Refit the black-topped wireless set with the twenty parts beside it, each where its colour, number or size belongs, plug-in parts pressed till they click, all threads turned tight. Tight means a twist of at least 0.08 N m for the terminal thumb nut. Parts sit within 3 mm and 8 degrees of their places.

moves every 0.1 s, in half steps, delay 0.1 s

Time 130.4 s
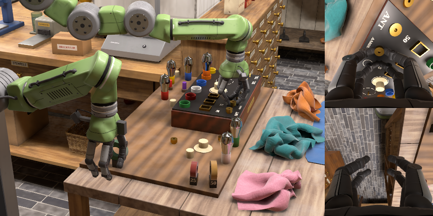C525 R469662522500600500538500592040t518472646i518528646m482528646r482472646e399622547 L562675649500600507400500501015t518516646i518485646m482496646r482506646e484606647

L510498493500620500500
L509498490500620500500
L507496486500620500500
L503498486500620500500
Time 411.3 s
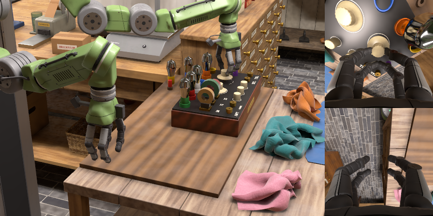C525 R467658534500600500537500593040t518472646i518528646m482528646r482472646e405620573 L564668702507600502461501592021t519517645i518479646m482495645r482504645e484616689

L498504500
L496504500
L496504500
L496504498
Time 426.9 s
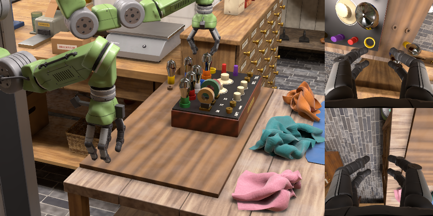C525 R467658535500600500537500593040t518472646i518528646m482528646r482472646e405620573 L537659731501600500407501537049t519533647i518467647m482467647r482532647e466617700

L402516532500598502500e434522496
L416518527500584504500e444518495
L437522520502564502500e460516494
L459524512502540502500e474512494
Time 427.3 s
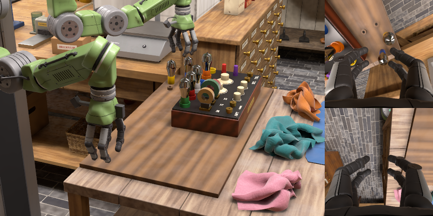C525 R467658534500600500537500593040t518472646i518528646m482528646r482472646e405620573 L519662737501600500449500586049t519533647i518467647m482467647r482532647e453622699

L480520505500518502500
L492508502
hold
L498498500500500500500
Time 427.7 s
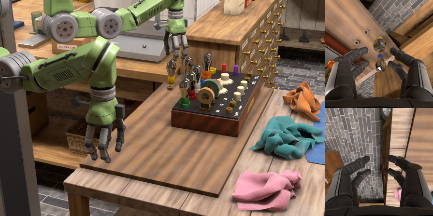C525 R467658534500600500537500593040t518472646i518528646m482528646r482472646e405620573 L515666738500600500460500592049t519533647i518467647m482467647r482532647e452623699

hold
hold
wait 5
L496506500
L498516502
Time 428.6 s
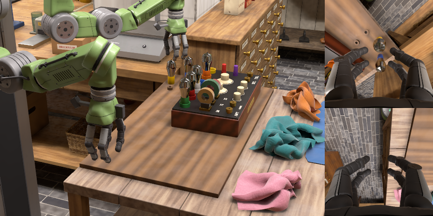C525 R467658534500600500537500593040t518472646i518528646m482528646r482472646e405620573 L515666738500600500460500592049t519533647i518467647m482467647r482532647e452623699

L498526502
L498530502
L498530500
L498526500
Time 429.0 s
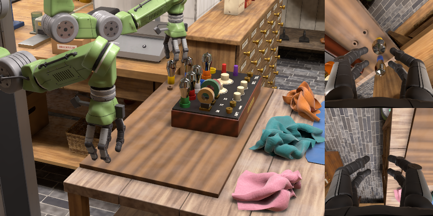C525 R467658534500600500537500593040t518472646i518528646m482528646r482472646e405620573 L515671739500600500460500592049t519533647i518467647m482467647r482532647e451626699

L498518498
L496512500t500497500i500503500m500503500r500497500
Lt500495500i500505500m500505500r500495500
Lt500495500m500505500r500495500
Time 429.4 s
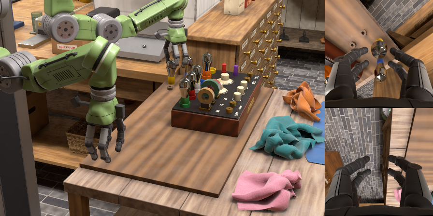C525 R467658534500600500537500593040t518472646i518528646m482528646r482472646e405620573 L515675739500600500460500592047t519531647i518468647m482468647r482531647e451628699

L498498498t500495500i500505500m500505500r500495500
Lt500495500i500505500m500505500r500495500
Lt500495500i500505500m500505500r500495500
L498498500t500499500i500501500m500505500r500495500
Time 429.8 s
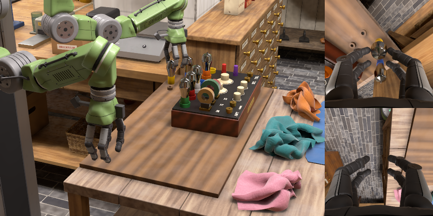C525 R467658534500600500537500593040t518472646i518528646m482528646r482472646e405620573 L515675738500600500460500592036t519525647i518474647m482475647r482525647e451628699

Lm500505500r500495500
Lt500501500m500505500r500495500
Lm500505500r500495500
Lm500505500r500495500
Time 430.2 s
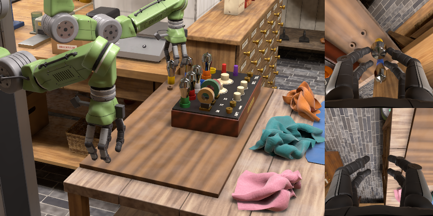C525 R467658534500600500537500593040t518472646i518528646m482528646r482472646e405620573 L515675738500600500460500592036t519526647i518473647m482480647r482519647e451628699

Lm500505500r500495500
Lm500505500r500495500
Lm500505500r500495500
Lm500505500r500495500
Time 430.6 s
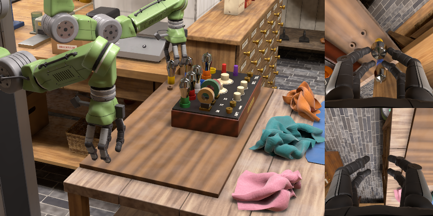C525 R467658534500600500537500593040t518472646i518528646m482528646r482472646e405620573 L515675738500600500460500592036t519526647i518474647m482486647r482514647e451628699

Lm500505500r500495500
Lm500505500r500495500
Lm500505500r500495500
Lt500498499i500502499m500501499r500499499
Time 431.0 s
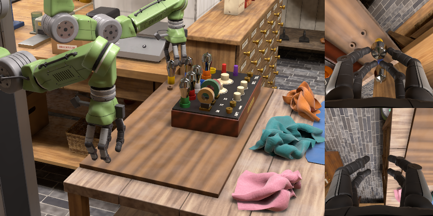C525 R467658534500600500537500593040t518472646i518528646m482528646r482472646e405620573 L515675738500600500460500592036t519526647i518474647m482492647r482508647e451628699

Lt500483494i500524491m500521488r500479488
Lt500468485i500543477m500538471r500462471
Lt500459476i500553463m500547456r500453456
L498496500t500461477i500552464m500545458r500455457
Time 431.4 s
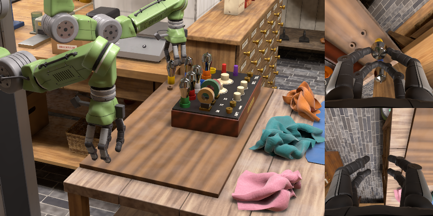C525 R467658534500600500537500593040t518472646i518528646m482528646r482472646e405620573 L515675738500600500460500592030t519523646i518476645m482495644r482504645e451628699

L500484498r500455458
L506470496t500462478m500545459
L525456489t499465481i500551468m500543463r500457462
L543448482t499470486i500544476m500538471r500462471
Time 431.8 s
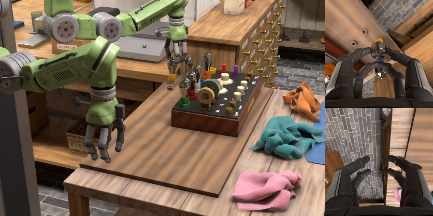C525 R467658535500600500537500593040t518472646i518528646m482528646r482472646e405620573 L518670738500600500460500592030t519522645i518476645m482495644r482504644e453625699

L568436474t500476490i500537483m500531479r500469479
L586430469t500482494i500529489m500524486r500476486
L596428466t500483494i500528489m500523486r500477486
L594432463t500480492i500531487m500526484r500474484
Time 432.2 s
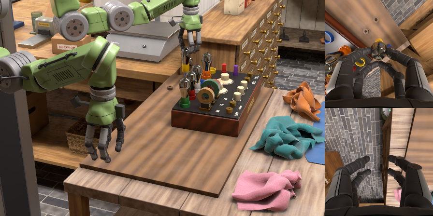C525 R467658534500600500537500593040t518472646i518528646m482528646r482472646e405620573 L532659733500600500460500592031t518523646i518476646m482495645r482505645e462616700

L586442467t500475490i500536483m500531479r500469479
L574458470t500471487i500541479m500535475r500465474
L555480477t500468484i500545474m500539469r500461469
L537498484t500465481i500549469m500542464r500458463
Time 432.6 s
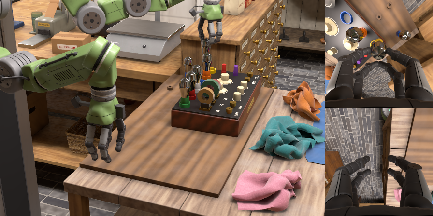C525 R467658534500600500537500593040t518472646i518528646m482528646r482472646e405620573 L551649726499600500460500592030t518522646i518476646m482495645r482504645e480602701

L518516493t500462478i500553464m500545459r500455458
L506524496t500464480i500550467m500543462r500457461
L500518498t500470485i500544475m500538471r500462470
Lt500476490i500537482m500531479r500469479
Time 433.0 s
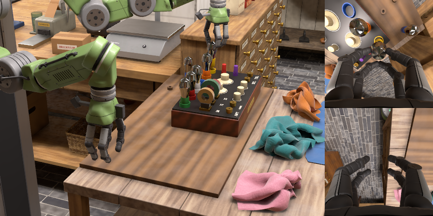C525 R467658535500600500537500593040t518472646i518528646m482528646r482472646e405620573 L554653725500600500460500592030t518522645i518476646m482495645r482504645e482603700

Lt500482494i500529489m500524486r500476486
Lt500483494i500528489m500523486r500477486
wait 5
L494500500
L494502500e498510498
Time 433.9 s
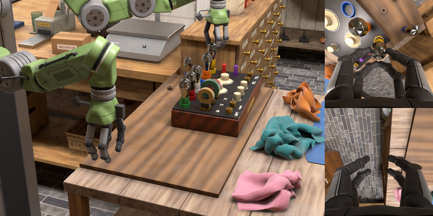C525 R467658535500600500537500593040t518472646i518528646m482528646r482472646e405620573 L554653725500600500460500592031t518523646i518476646m482495645r482505645e482604700

L494506498e500512498
L496508498e500510498
L496514498e500510498
L496520500e502514498
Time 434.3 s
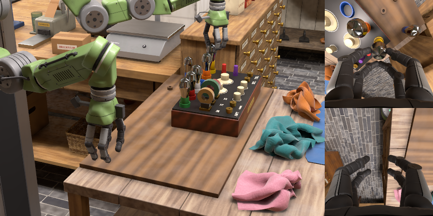C525 R467658535500600500537500593040t518472646i518528646m482528646r482472646e405620573 L553655725500600500460500592031t518523646i518476646m482495645r482505645e481606700

L498526500
L498526500
L496528498t500479492i499531487m500526484r500474484
L496534498t500475489i499536483m500531479r500469478
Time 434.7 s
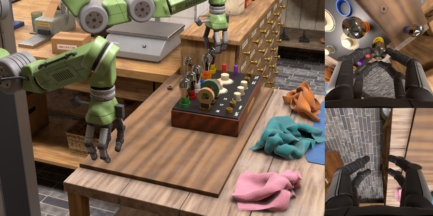C525 R467658534500600500537500593040t518472646i518528646m482528646r482472646e405620573 L554658725501600500460500592031t518523646i518476645m482495645r482505645e481608700

L496536500t500471486i500540479m500535474r500464473
L498532500t500467484i500545475m500539469r500461469
L498518500t500464481i500549470m500542463r500458463
L496504500t501462478i500552465m500545458r500455457
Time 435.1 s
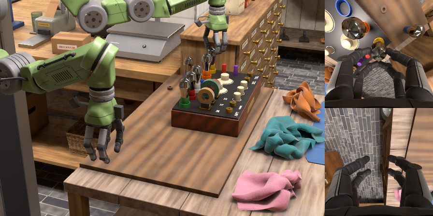C525 R467658534500600500537500593040t518472646i518528646m482528646r482472646e405620573 L554658725500600500460500592030t518522645i518476645m482495645r482504645e482608701

L496494500r500455458
L496488500m500545459
L496486500
hold
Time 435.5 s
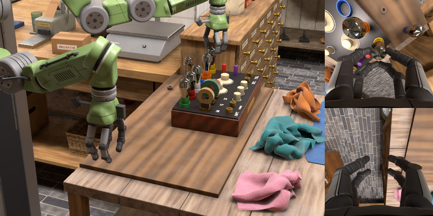C525 R468658535500600500537500593040t518472646i518528646m482528646r482472646e405620573 L554658725500600500460500592030t519522645i518477645m482496644r482504645e481608700

hold
hold
hold
Lt499479492i500531487m500527483r500473483
Lt499500500i500501500m500501500r500499500
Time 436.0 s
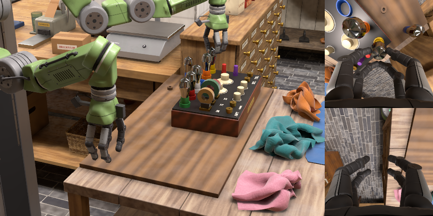C525 R467658535500600500537500593040t518472646i518528646m482528646r482472646e405620573 L554658725500600500460500592030t519522645i518476645m482496644r482504645e481608700

Lt500501500i500499500m500499500r500501500
Lt500502500m500499500r500501500
Lt501502500i500499499m500499499r500501499
Lt500503500i500498500m500499499r500501499
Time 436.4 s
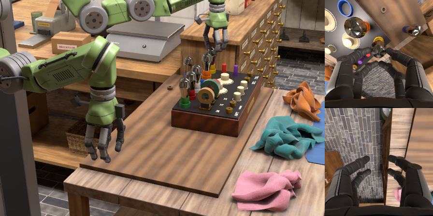C525 R467658534500600500537500593040t518472646i518528646m482528646r482472646e405620573 L553656725501600500460500592033t519524645i518475646m482493645r482507646e481607700

Lt500509500i500490500m500487500r500513500
Lt499508501i500491501m500481501r500519501
Lt500505501i500494501m500480502r500520502
Lt500500501i500499501r500513501
